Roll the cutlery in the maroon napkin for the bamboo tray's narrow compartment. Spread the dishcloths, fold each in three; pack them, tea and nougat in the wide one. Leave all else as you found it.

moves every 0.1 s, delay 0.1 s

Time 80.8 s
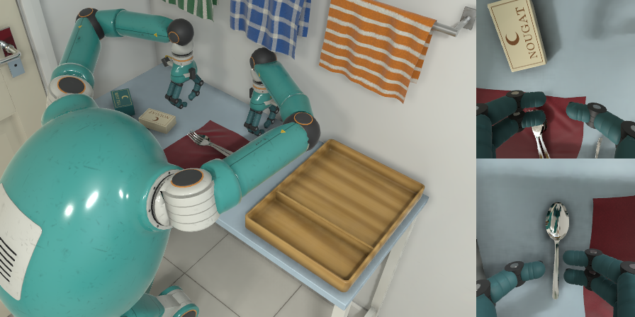C543 R517734538504600493435497424018t500480629i512515630m488515630e536680470 L459718550500600500565500576021t500520630i512482630m488482630e391669578

Rt500502501i500502501m500501501
Rt500501501m500502500
hold
Rm500501500
hold
R500501500
R500503500500501500500
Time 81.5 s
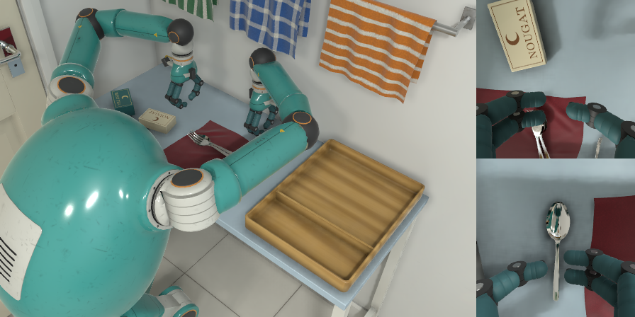C543 R517734538505600492435497424017t500483629i512517631m488517631e535680470 L459718550500600500565500576021t500520630i512482630m488482630e391669578

R500505500500502499500
R500506499500502499500
R499506499499502499500
R499505499499502499500
R499505499500502499500
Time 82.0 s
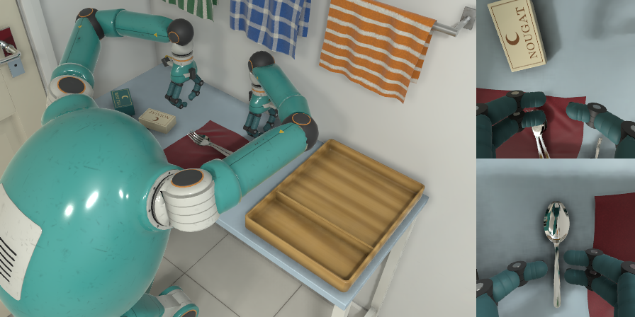C543 R517737538506599491432497426017t500483629i512517631m488517631e535681471 L459718550500600500565500576021t500520630i512482630m488482630e391669578

R500506499500502499500
R500505499
R500504499499501500500
hold
R500501500500501500500
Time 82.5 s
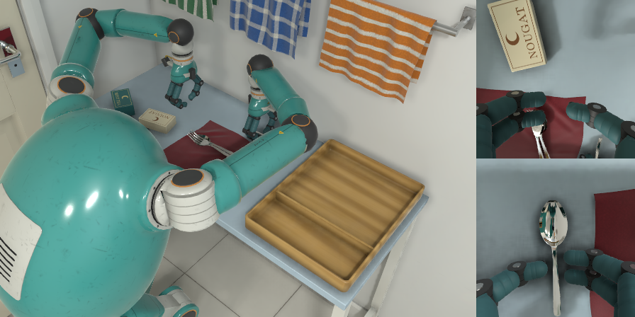C543 R517740537507599490430497428017t500483629i512517631m488517631e535683471 L459718550500600500565500576021t500520630i512482630m488482630e391669578

hold
hold
Rt500503500i500496500m500497500
Rt500505500i500495500m500495500
Ri500494499m500495500
Rt500504500i500494499m500495500
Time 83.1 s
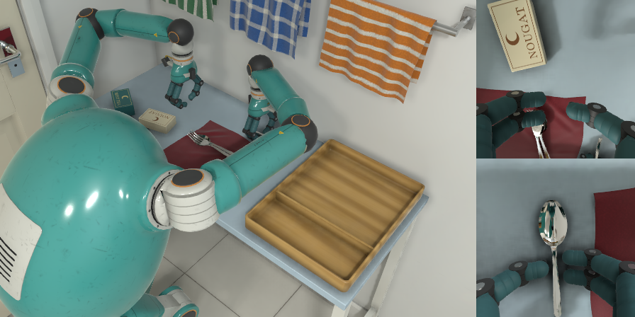C543 R517740537506599490430497429013t500485629i512514631m488515631e535683471 L459718550500600500565500576021t500520630i512482630m488482630e391669578

Rt500503500i500495500m500495500
Rt500503500i500495500m500495500
Rt500499500i500498500m500495500
Rt500501499i500499499m500499499
Rt500505496i500497497m500497497
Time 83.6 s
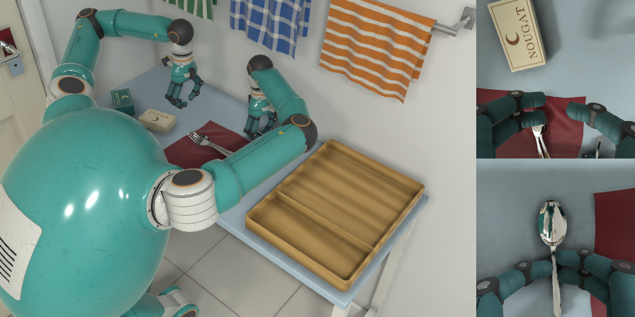C543 R517740537506599490430497429003t500488630i512508631m488509631e535683471 L459718550500600500565500576021t500520630i512482630m488482630e391669578

Rt500508495i500495497m500496497
Ri500495497m500496497
Ri500494497m500495497
hold
hold
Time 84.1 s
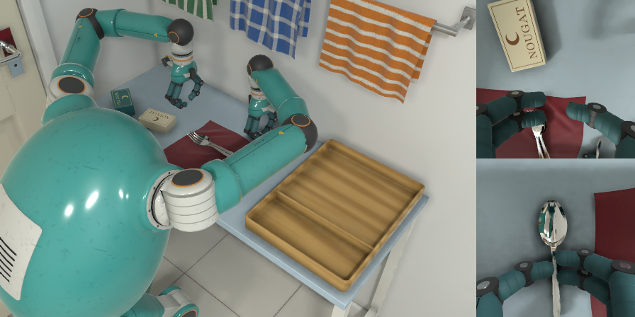C543 R517740537507599490430497429001t500490628i512508630m488508630e535683471 L459718550500600500565500576021t500520630i512482630m488482630e391669578

hold
hold
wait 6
R500498500
R500496500
R500495500
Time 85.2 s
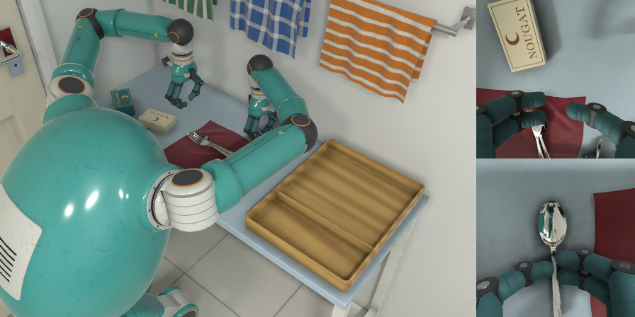C543 R517739537507599490430497429001t500490628i512507630m488508630e535683471 L459718550500600500565500576021t500520630i512482630m488482630e391669578

R499494499
R499493499
R500493500
R500494500
R499495500
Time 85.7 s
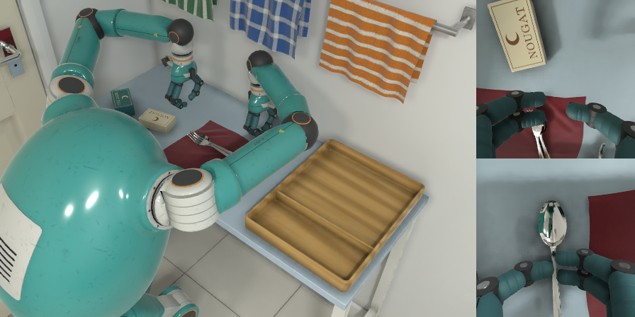C543 R517736537507599490430497429001t500490628i512507630m488508630e535681471 L459718550500600500565500576021t500520630i512482630m488482630e391669578

R499496500
R500497500
R500498500
hold
hold
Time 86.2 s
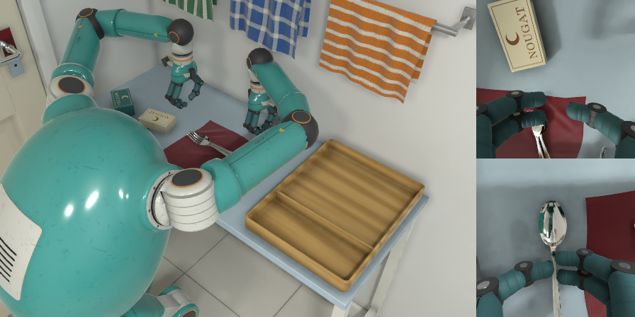C543 R516734537506599490430497429001t500490628i512507630m488508630e535680471 L459718550500600500565500576021t500520630i512482630m488482630e391669578

hold
R496496497500499500500
R492491493500498500500
R487489489499497500500
R483491485499496500500e504490496
R481494484500496501500e506487493
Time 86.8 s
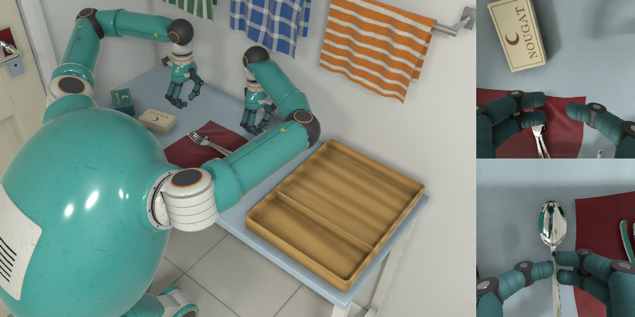C543 R513731534507599490432497427001t500490628i512507630m488508630e536679470 L459718550500600500565500576021t500520630i512482630m488482630e391669578

R480496484500496501500e505492494
R479498483500495502500e505497494
R478499483500495502500
R478499483500495502500
R478500483500495502500
